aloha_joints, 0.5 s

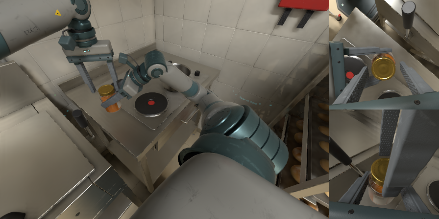R joints 29 50 -8 141 66 -82 -162, 546 -236 129, 64 49 -59, 61 -79 0, 69. L joints 105 -16 -82 64 -79 99 -140, 541 -239 185, 0 0 -100, 67 75 0, 79. Torso joints 653. Camera 106 -66 492, 43 -54 -73, -78 -62 0
[1.824, -0.288, -1.438, 1.110, -1.379, 1.730, -2.441, 0.62, 0.514, 0.877, -0.135, 2.458, 1.155, -1.438, -2.826, 0.54, 0.653]

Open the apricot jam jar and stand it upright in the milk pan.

[1.819, -0.287, -1.441, 1.115, -1.382, 1.727, -2.447, 0.30, 0.515, 0.879, -0.132, 2.461, 1.158, -1.438, -2.824, 0.40, 0.653]
